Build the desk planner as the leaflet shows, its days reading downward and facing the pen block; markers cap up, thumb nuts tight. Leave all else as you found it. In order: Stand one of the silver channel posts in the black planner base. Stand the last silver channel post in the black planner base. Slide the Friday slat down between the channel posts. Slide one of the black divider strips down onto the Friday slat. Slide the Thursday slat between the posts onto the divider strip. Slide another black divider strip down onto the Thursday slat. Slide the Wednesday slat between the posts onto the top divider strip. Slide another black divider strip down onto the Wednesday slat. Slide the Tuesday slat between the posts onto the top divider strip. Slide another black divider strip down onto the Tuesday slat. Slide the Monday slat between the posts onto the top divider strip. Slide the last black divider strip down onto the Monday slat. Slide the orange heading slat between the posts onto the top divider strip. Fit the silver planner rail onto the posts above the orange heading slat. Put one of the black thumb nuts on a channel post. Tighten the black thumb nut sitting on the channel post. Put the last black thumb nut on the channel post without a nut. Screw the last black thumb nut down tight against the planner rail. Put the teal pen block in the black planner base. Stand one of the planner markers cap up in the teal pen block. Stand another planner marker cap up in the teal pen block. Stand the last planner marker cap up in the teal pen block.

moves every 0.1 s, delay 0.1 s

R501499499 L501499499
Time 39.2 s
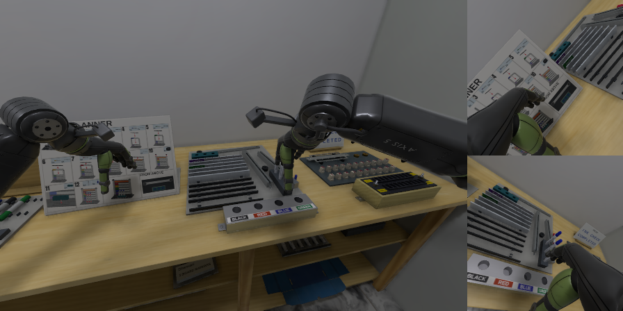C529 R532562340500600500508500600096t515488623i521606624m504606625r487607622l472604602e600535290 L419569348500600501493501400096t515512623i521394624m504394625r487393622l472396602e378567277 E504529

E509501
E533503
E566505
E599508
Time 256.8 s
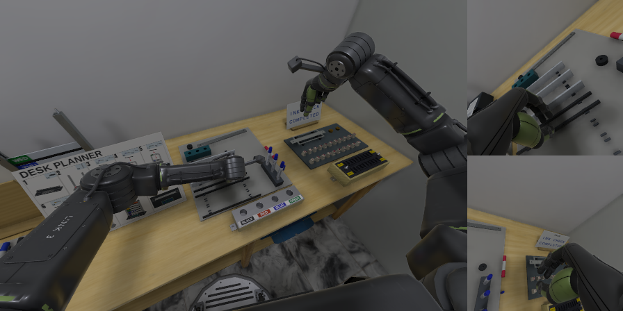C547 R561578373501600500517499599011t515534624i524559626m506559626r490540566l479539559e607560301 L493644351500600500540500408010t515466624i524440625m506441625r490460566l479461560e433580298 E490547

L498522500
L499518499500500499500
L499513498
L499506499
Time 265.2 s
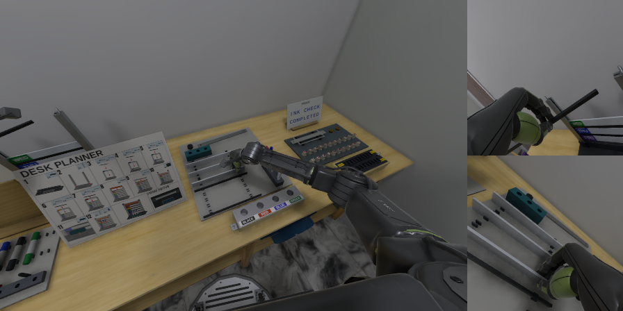C547 R504653371501600499460501592001t515538625i524554626m506554626r490540566l479539559e577595307 L326577337454584528572554456000t515459623i524446625m507446625r490457556l478459551e367551234 E490547

Rt509549463i494472483m497475482
Rt509549464i495471483m496475483r500500497l501501497 Lt508457470m497528480
R501496499r500500497 L501495499499500499500
R501491499m497474482r500500497l500500498 L500491499498500497500
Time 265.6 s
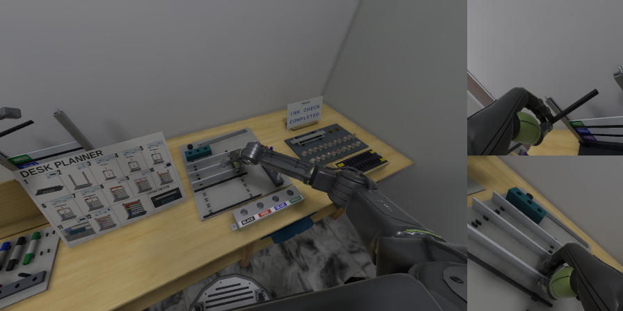C547 R504653371502600499460501592000t515541624i523554626m506554625r490540563l479539556e577595307 L326577337454584528572554456000t515459623i524446625m507446625r490457556l478459551e367551234 E490547

R501483499r500500497l500500498 L500485499498501495500
R501474499e503488507 L499479500497501493500
R503465497500498500500r500501497l500501498e508483507 L499478500496501493500
R507458493500495500500 L500483500497501494500
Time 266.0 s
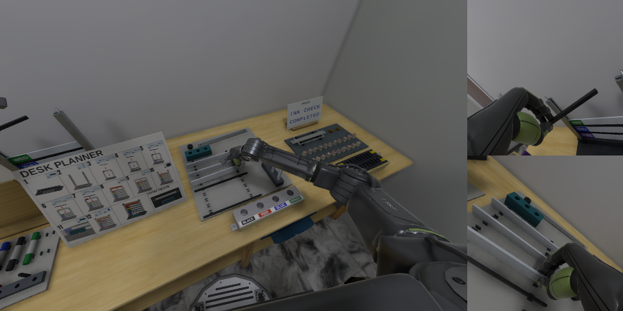C547 R504647371502600499460501592000t515541624i524554626m507554625r491540559l479540553e578592308 L325572337460588526575547454000t515459623i524446625m506446625r490457556l478459551e367550236 E490547

R513454486500489500500 L501488500498500496500
R520453479500482500500r499501499l500501499 L501494499499500499500
R525453474499478501500
R526452472499478501500
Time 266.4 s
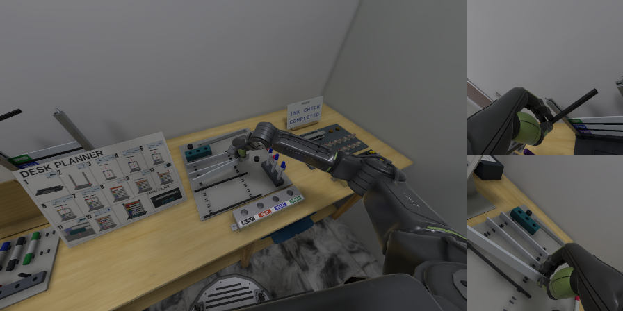C547 R509628365502600500446501584000t515541624i524554626m507554625r490541557l479541552e589583308 L325568337466591523577541452000t515459623i524446625m506446625r490457556l478459551e368548238 E490547

R526451471500477501500r500502499
R525452472500477501500
R525452473499477501500
R525453473499477500500
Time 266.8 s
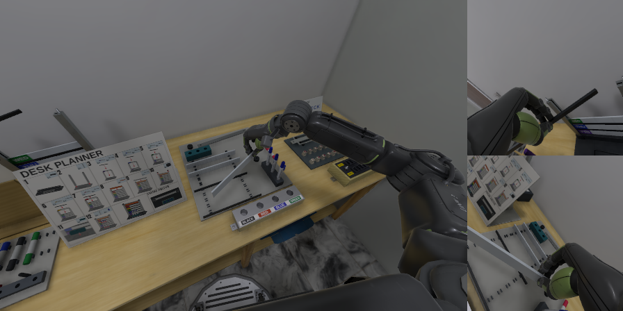C547 R519608354501600501421500562000t515541624i524554626m507554625r490543556l478542551e603572303 L324568337466591523577541452000t515459623i524446625m506446625r490457556l478459551e367548238 E490547

R523457475499479500500
R520463479499482501500
R516471483499486501500e510486493
R512480488500491501500e505490496
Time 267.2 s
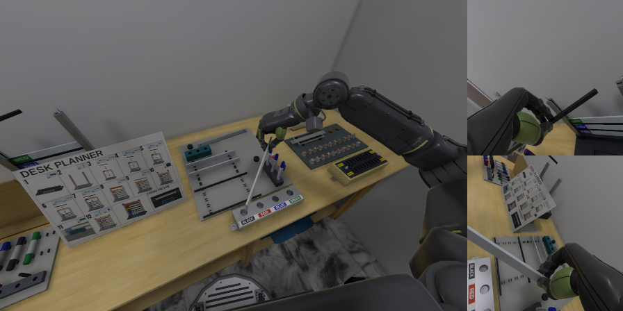C547 R529590343500600500406500535000t515541624i524553626m507554625r490543556l478542551e611565298 L324568337466591523577541452000t515459623i524446625m506446625r490457556l478459551e367548238 E490547

R507488493500495500500e501497499
R503495497499497500500e498499502
R501498499499499500500
hold
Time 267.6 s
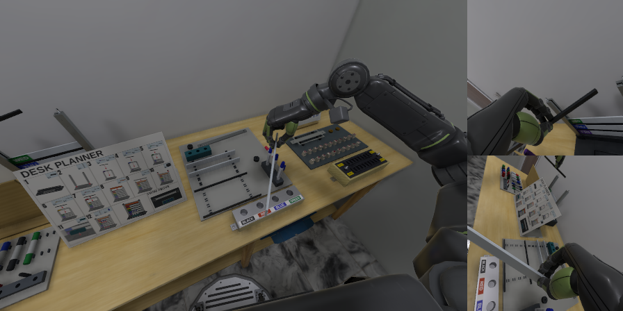C547 R532584340500600500403500525000t515541624i524554626m507554625r490543556l478542551e613562296 L324568337466591523577541452000t515459623i524446625m506446625r490457556l478459551e367548238 E490547

R501499499
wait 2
L501498498
Lt507457471
hold
L501498499
hold
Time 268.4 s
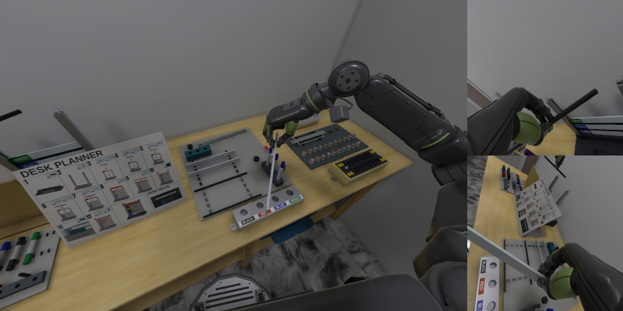C547 R532584340500600500403500526000t515541624i524554626m507554625r490543556l478542551e613562296 L324568337466591523577541452000t515459623i524446625m506446625r490457556l478459551e367548238 E490547

hold
Rt508548465m497474482 B498506495
B493517487
B489529477
B486539469
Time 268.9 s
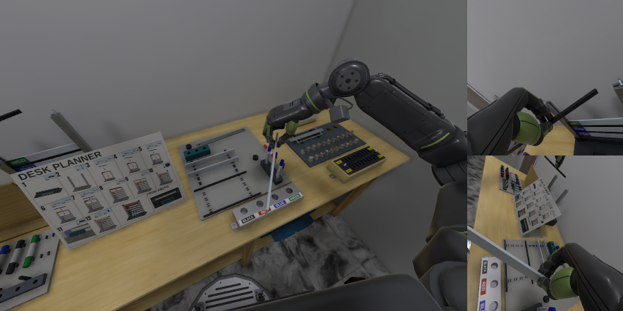C547 R531584340500600499403500526000t515541624i524553626m506554625r490543556l478542551e611562297 L324567337465591523577541451000t515459623i524446625m506446625r490457556l478459551e366548236 E490547

B483548463
B481554459
B480556458
B481555458
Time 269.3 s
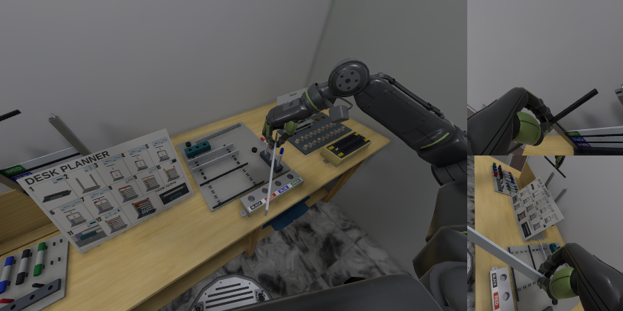C547 R531584340500600500403500525000t515541624i524553626m506554625r490543556l478542551e614562300 L324567337466591523577541452000t515459623i524446625m506446625r490457556l478459551e370548237 E490547

B483550461
B484544465
B487535472
B491525480
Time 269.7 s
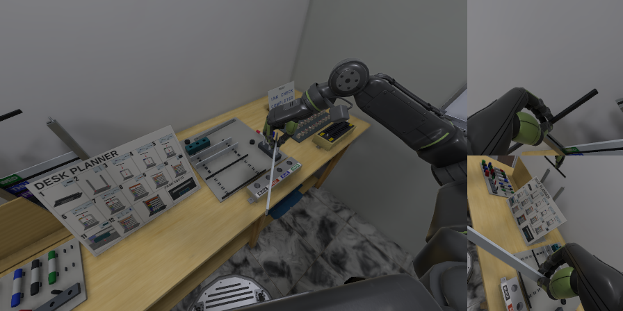C547 R532584341500600500403500526000t515541624i524553626m506554625r490543556l478542551e615562299 L325568338466591523577541452000t515459623i524446625m506446625r490457556l478459551e370548239 E490547

B495513489
B497506494
B493510491
B484520481
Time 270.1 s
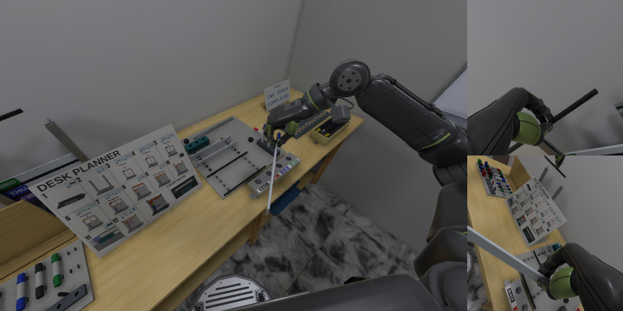C547 R532584340500600500403500526000t515541624i524553626m506554625r490543556l478542551e614562296 L325567338466591523577541452000t515459623i524446625m506446625r490457556l478459551e368548238 E490547

B476532471
B470541464
B466547458
B464549455
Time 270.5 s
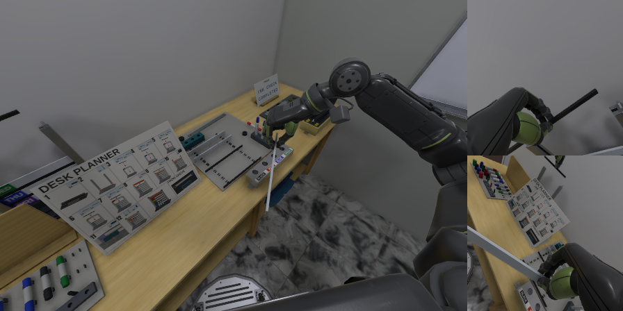C547 R531584339500600500403500526000t515541624i524553626m506554625r490543556l478542551e613562300 L324567336466591523577541452000t515459623i524446625m506446625r490457556l478459551e368548237 E490547

B465549455
B467547458
B471541463
B476533470
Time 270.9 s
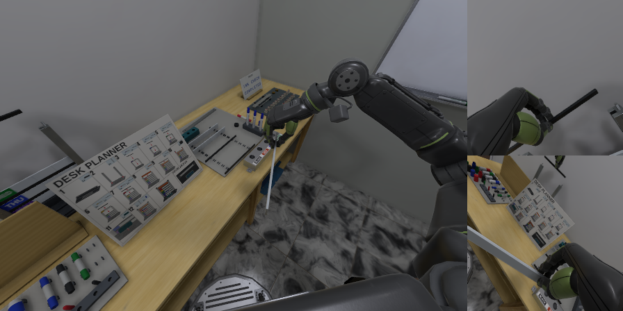C547 R532584341500600500403500526000t515541624i524553626m506554625r490543556l478542551e614562301 L324568338466591523577541452000t515459623i524446625m506446625r490457556l478459551e369548239 E490547

Lt506458472 B483523478
B491512488
hold
Rt508547466
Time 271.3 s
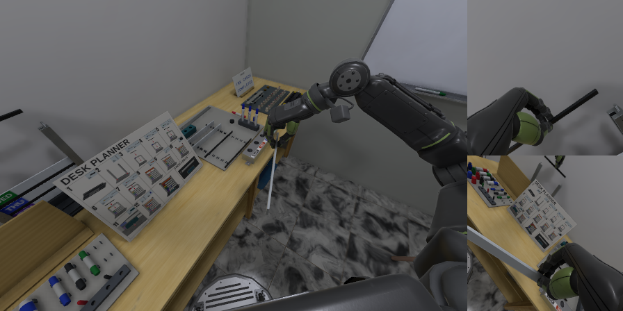C547 R533584341500600500403500526000t515541624i524553626m506554625r490543556l478542551e615562298 L325568338466591523577541452000t515459623i523446625m506446625r490457556l478459551e369548240 E490547

hold
hold
hold
hold
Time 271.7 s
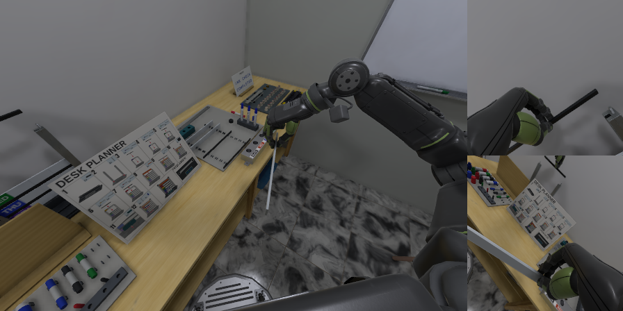C547 R531584340500600500403500526000t515541624i524553626m506554625r490543556l478542551e612562296 L324567337466591523577541452000t515459623i523446625m506446625r490457556l478459551e367548237 E490547

hold
hold
hold
hold
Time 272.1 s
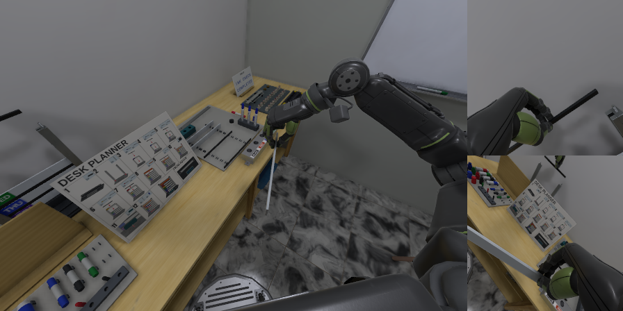C547 R532584340500600500403500526000t515541624i524553626m506554625r490543556l478542551e613562296 L324568337466591523577541452000t515459623i523446625m506446625r490457556l478459551e367548238 E490547

E507498
E528493
E560485
E593477
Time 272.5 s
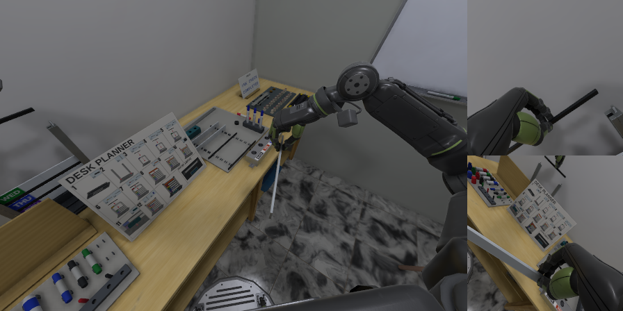C546 R538584338500600500405500532000t515541624i524553626m506554625r490543556l478542551e617562289 L331568348467591525574541447000t515459623i523446625m506446625r490457556l478459551e368549246 E494546

E621470
E637466
E642464
E634466
